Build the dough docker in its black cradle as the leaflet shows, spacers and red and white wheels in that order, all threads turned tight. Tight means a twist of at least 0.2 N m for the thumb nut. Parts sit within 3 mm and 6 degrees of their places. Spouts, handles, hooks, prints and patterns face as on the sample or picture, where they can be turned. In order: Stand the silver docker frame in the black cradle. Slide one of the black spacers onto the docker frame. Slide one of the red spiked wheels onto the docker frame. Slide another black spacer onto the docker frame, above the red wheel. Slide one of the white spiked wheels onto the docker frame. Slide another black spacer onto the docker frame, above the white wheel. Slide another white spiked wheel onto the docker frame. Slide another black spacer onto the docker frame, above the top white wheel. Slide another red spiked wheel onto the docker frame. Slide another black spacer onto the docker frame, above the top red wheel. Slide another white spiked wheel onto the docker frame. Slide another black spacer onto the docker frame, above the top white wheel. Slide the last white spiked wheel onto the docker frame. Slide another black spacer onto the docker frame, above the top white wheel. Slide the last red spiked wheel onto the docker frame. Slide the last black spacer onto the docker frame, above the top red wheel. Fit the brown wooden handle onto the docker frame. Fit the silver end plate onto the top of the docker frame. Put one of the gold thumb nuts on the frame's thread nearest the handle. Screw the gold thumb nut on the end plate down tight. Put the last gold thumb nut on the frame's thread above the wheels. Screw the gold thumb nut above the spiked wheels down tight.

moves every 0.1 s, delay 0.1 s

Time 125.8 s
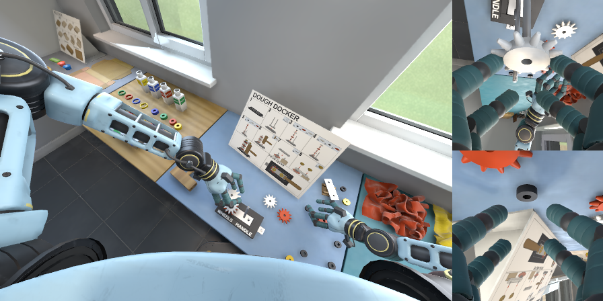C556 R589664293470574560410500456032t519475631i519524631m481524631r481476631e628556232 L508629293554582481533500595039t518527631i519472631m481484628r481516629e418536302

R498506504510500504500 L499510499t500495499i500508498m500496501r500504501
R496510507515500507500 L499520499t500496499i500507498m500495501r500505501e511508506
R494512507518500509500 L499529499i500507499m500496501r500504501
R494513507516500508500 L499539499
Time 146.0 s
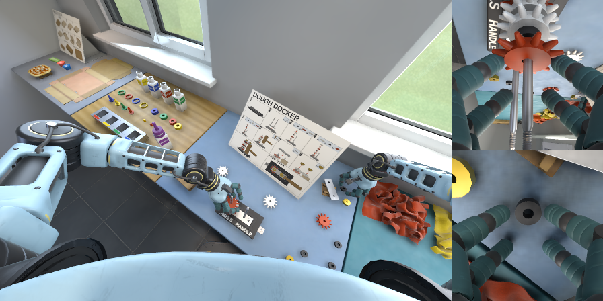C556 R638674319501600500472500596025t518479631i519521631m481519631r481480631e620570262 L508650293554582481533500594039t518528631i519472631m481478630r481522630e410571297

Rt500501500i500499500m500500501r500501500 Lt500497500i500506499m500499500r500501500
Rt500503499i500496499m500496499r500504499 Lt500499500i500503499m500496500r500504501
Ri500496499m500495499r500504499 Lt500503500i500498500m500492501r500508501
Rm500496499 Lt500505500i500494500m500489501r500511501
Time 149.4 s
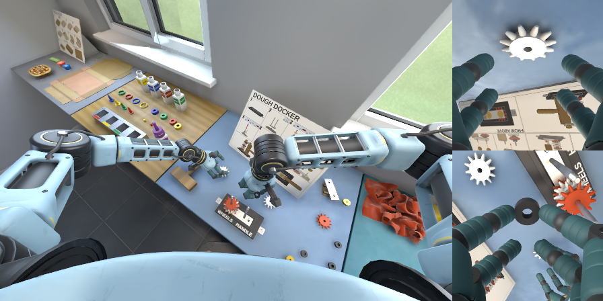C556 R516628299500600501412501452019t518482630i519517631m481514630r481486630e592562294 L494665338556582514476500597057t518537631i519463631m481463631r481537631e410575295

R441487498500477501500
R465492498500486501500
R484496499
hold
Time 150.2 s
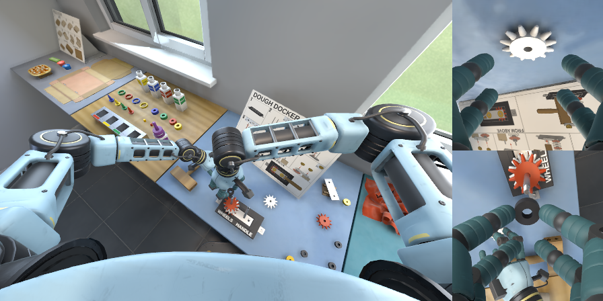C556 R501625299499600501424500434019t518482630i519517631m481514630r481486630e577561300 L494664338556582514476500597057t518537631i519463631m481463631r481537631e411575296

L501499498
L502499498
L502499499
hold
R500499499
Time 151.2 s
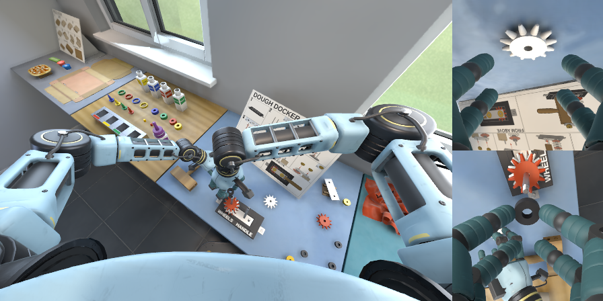C556 R501626298499600501424500434019t518482630i519517631m481514630r481486630e578562299 L494664338556582514476500597057t518537631i519463631m481463631r481537631e411575296

R504512496
R502509498
R500508499
hold
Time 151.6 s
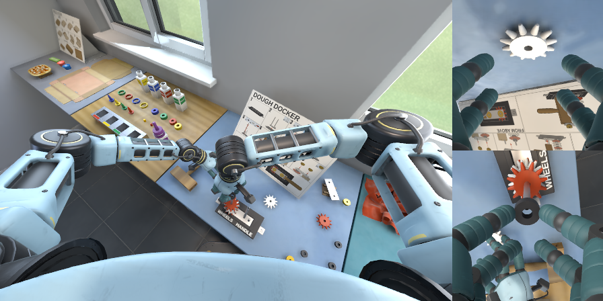C556 R502631297499600501424500434019t518482630i519517631m481514630r481486630e578563299 L494664338556582514476500597057t518537631i519463631m481463631r481537631e411575296

hold
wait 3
R501500499
R502500499
hold
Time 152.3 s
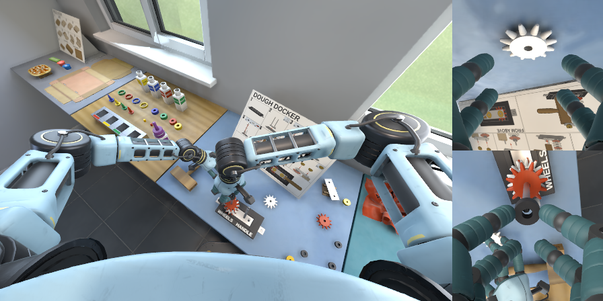C556 R502632297499600501424500434019t518482630i519517631m481514630r481486630e578564299 L494664338556582514476500597057t518537631i519463631m481463631r481537631e411575296

R502500499
hold
hold
hold
R500505499t500503500i500495499m500498500r500502500 L504502499
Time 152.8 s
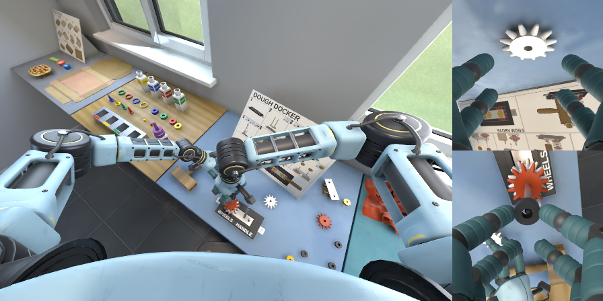C556 R503632297499600501424500434019t518482630i519517631m481514630r481486630e579564299 L494664338556582514476500597057t518537631i519463631m481463631r481537631e411575296

R500511499m500498499r500502499 L507506500
R501522499i500494498m500498499r500502499 L511510501500501500500
R501532499t500504499m500498499r500502499 L512513502
R501538498m500498500 L510513501501501501500
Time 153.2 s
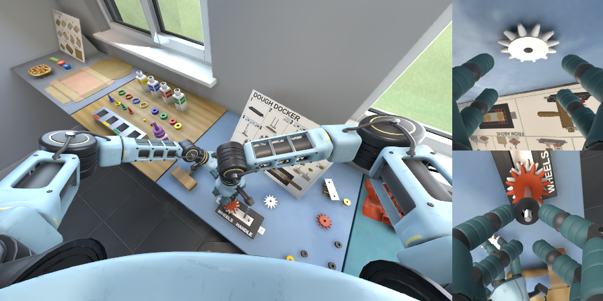C556 R503638297499600501424500435018t518482631i519517631m481512629r481488629e578567298 L497668339556582513476501597057t518537631i519463631m481463631r481537631e414578296

R501539498 L507512501
R501532498 L504510500
R500522499 L502507499500500500500t500494500i500506500m500506500r500494500
R500512499 L501503499t500488500i500512500m500512500r500488500
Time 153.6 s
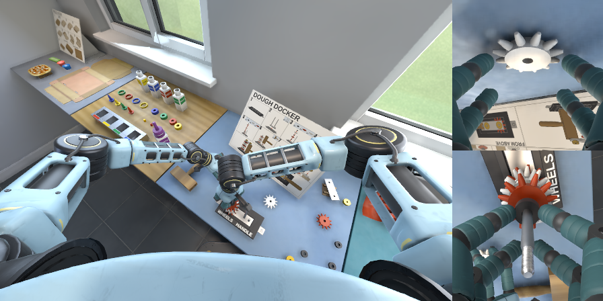C556 R503650297499600501424500434018t518483631i519517631m481511629r481489629e576573297 L499671339556582513477500597055t518536631i519464631m481464631r481536631e417581297

R500505499 Lt500488500i500512500m500512500r500488500
Lt500499500i500502500m500502500r500498500
Lt500496500i500508499m500507499r500494499
Lt500495499r500494499
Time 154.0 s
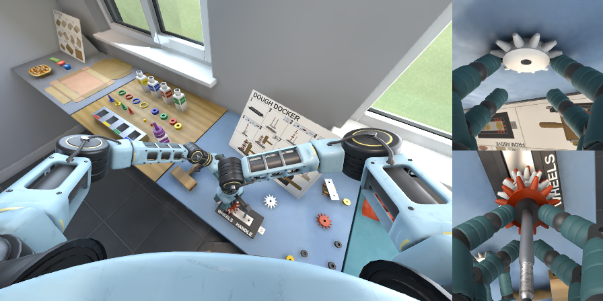C556 R503652297499600501424500434018t518483631i519517630m481510629r481489629e576574297 L499671339556582513477500597043t518528631i519469631m481473631r481527631e418581297

Rt500503499i500496499
Rt500501500i500499500 Li500508499m500504499r500496499
Rt500499500i500501500m500501500r500499500 Lt500495499i500509498
Rt500496500i500503500m500504500r500496500
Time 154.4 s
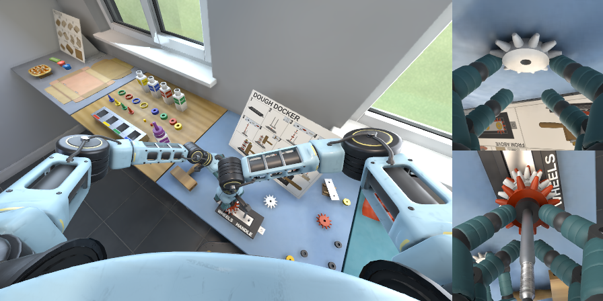C556 R503652297499600501424500434019t518482631i519518631m481511629r481489629e576574297 L499671339556582513477500597040t518526631i519470631m481479630r481521630e418581297

Rt500494500i500505500m500506500r500494500
Rt500494500i500507500m500510501r500491501
Rt500497500i500504500m500509501r500492501
Rm500507501r500494501
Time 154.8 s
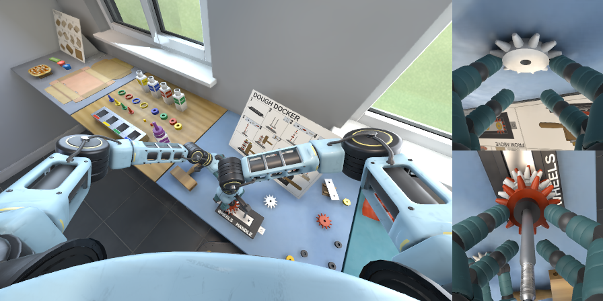C556 R503652297499600501424500434031t518476631i519523631m481519630r481481630e576574297 L499671339556582513477500597039t518526631i519470631m481479630r481521630e418581297

Rr500496501
hold
hold
R502494498 L500498499t500492498i500514497m500506498r500494498
R503487496 L500495498t500486496i500522494m500514495r500486495
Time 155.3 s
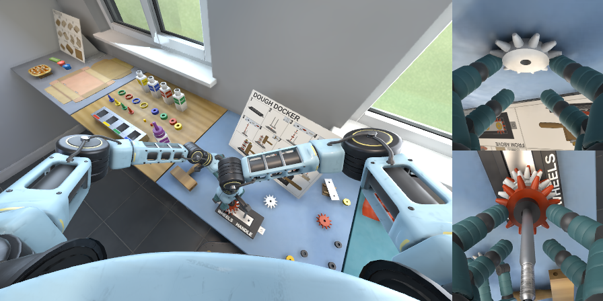C556 R503651297499600501424500434031t518476631i519524631m481523631r481477631e576574297 L499671339556582513477500597039t518526631i519471631m481480630r481520629e418581297

R506475492 L501487496500501500500i500523494r500486495
R510464487i500501500m500502500r500499500e513479502 L503478493501503500500t500491498i500516497m500502500r500498500
R515455482e519476500 L507465484501506500500t500492498i500513497m500495502r500505502
R520452480500498500500e523473498 L511456474500510500500r500507503
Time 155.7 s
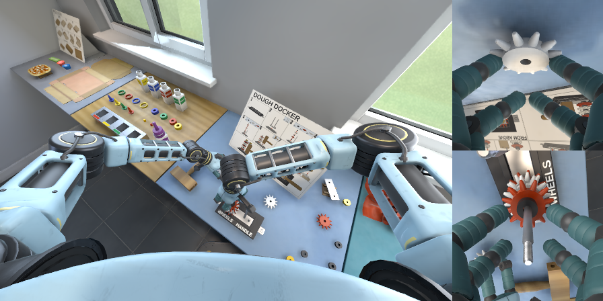C556 R506640293498600501424500435032t518476631i519524631m481524631r481477631e581568297 L500665337556582512480499598039t518526631i519471631m481488627r481512627e415576297

R530458486501493500500e534477491 L514449463499515500500i500514497m500497501r500503501
R541469496502487501500e545479482 L518445455499519500500t500490497i500517496m500502499r500498499
R553488507503480503500e560484468 L520443451500521500500t500488497i500519495m500505498r500495498
R563507514504474505500e568490453 L521443449500522500500t500487496i500522494m500507497r500493497
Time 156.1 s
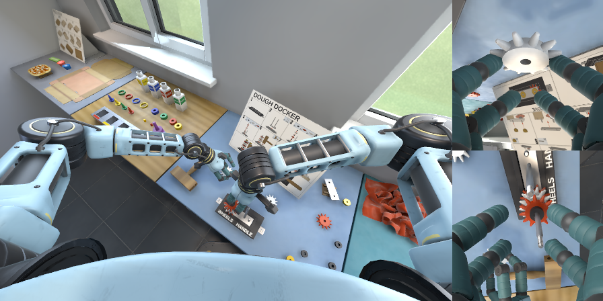C556 R519629292496600503434500425032t518476631i519524631m481525631r481476631e596560292 L505646323557582501499499600039t518526631i519471631m481487627r481513627e410567298

R567526512505471507500e568498440 L520445446499522500500t500485496i500524493m500507497r500493497
R568538504506472509500e561502430 L517449445499522500500t500484495i500526492m500507497r500493497
R566545491506475511500 L512458450499520500500
R564546479506478513500 L507469459499516500500m500503499r500497499
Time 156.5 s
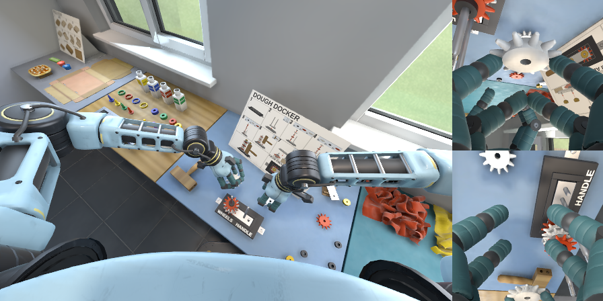C556 R541640295483598506462499407032t518476631i519524631m481525631r481476631e618560269 L511629305555582487524499597039t518526631i519471631m481493625r481507625e409559299

R562544466506481515500 L504482474499510500500m500502500r500498500
R561541457506484517500
R560536449505487518500 Lt500487497i500521494m500498501r500502501
R560531445504489518500 Lt500492498i500514497m500492503r500508503
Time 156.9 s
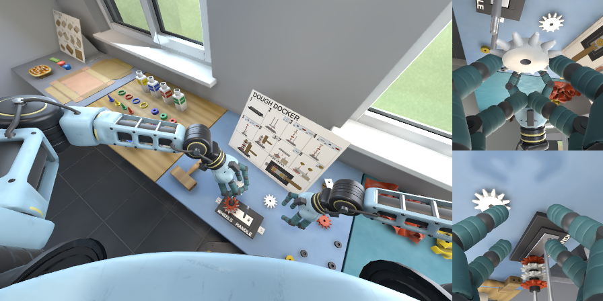C556 R562655282461592505483498402032t518476631i519524631m481525631r481476631e628558237 L512624299554582482532500595039t518526631i519471631m481493626r481507626e410557300

R560525443504491517500e499482448 Lt500493499i500512498m500490503r500510503
R560520441504492516500e497482464
R560515440503495515500e496486476 Lm500496501r500504501
R557510441503497515500e497490487 Li500513497m500499500r500501500
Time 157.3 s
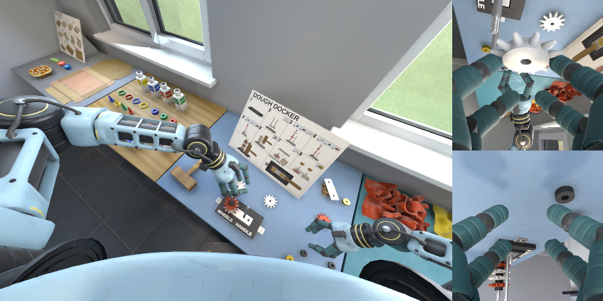C556 R584664261443582503492498400032t518476631i519524631m481525631r481476631e628553222 L512625300554582481532500595039t518526631i519471631m481484629r481516629e410558300

R547505450503498512500e498494496 Lt500492498r500499500
R536502462503499509500e500497503 Lm500501500
R520501478e500499505
R508500490e500499504
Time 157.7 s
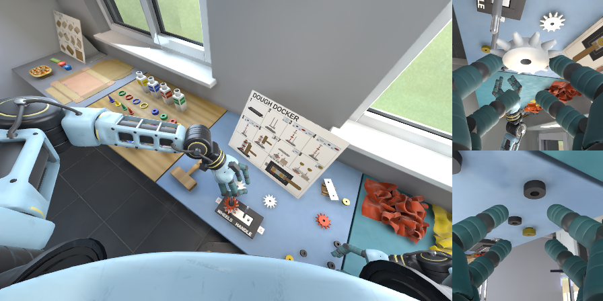C556 R598665247433574504493500400032t518476631i519525631m481525631r481476631e627551221 L512625300554582481532500595039t518526631i519471631m481484629r481515629e410558300

hold
hold
R499500499
hold
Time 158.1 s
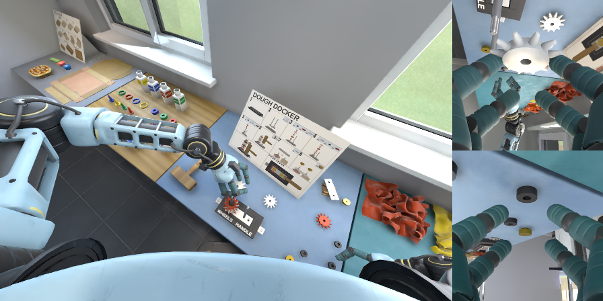C556 R599665246433574504494500400032t518476631i519525631m481525631r481476631e627551222 L512624300554582481532500595039t518526631i519471631m481485629r481515629e410558300

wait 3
R498499499 L498499499
R497499499
L498500499
hold
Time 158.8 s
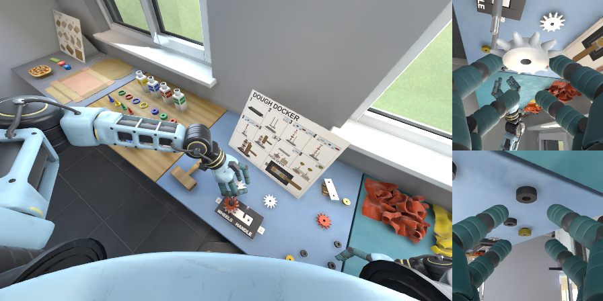C556 R598665246433574504494500400032t518476631i519525631m481525631r481476631e627551222 L512624299554582481532500595039t518526631i519471631m481485629r481515629e409558300

hold
hold
L497500496
L494501493
L491502488
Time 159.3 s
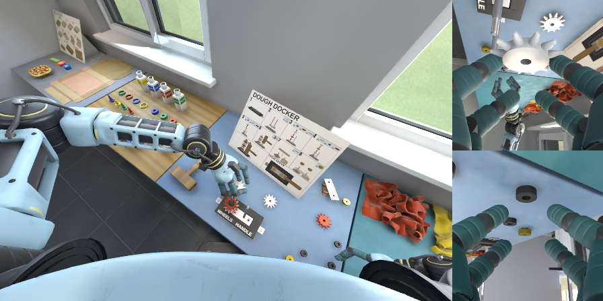C556 R598665246433574504494500400032t518476631i519525631m481525631r481476631e627551222 L512625299554582481532500595039t518526631i519471631m481485629r481515629e409558300

L489503485
L489503486e493497496
L491503488
L494504492500501500500
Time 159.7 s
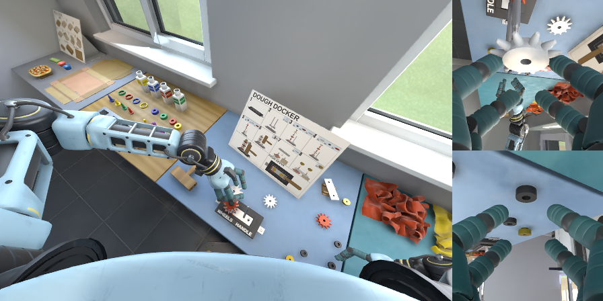C556 R598665246433574504494500400032t518476631i519525631m481525631r481476631e627551222 L509626295554582482532500595039t518526631i519471631m481485629r481515629e406557298

L497506496
L498507499
L499507499
L499505499
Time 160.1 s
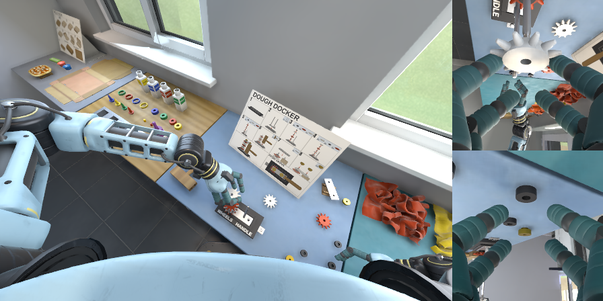C556 R598665246433574504494500400032t518476631i519525631m481525631r481476631e627551222 L508628294554582481533500594039t518526631i519471631m481485629r481515629e406558298

hold
hold
hold
R497502500500500505500 L499504499t500493498i500512497m500498500r500501500
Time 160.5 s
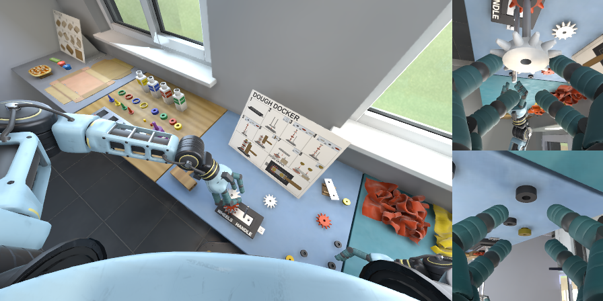C556 R598665246433574504494500400032t518476631i519525631m481525631r481476631e627551221 L508629294554582481533500594039t518526631i519471631m481485629r481515629e406558298

R494506500501500511500 L499510499t500494499i500510498m500496501r500504501
R492510500501500517500 L499520499t500496499i500508498m500495501r500505501
R491512501502500520500 L499529500i500507499r500505501
R492513502502500518500e497537537 L499535500m500497501
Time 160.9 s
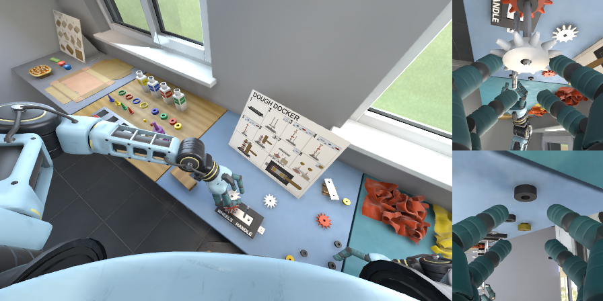C556 R596667246423564505494500400032t518476631i519524631m481525631r481476631e628559231 L508633294554582481533500594039t518526631i519471631m481481629r481519629e407562299

R493512501502500513500e495532525 L498535499
R493510499 L498528498
R495507499t500505500i500496500m500496500r500504500 L498520498
L499511499
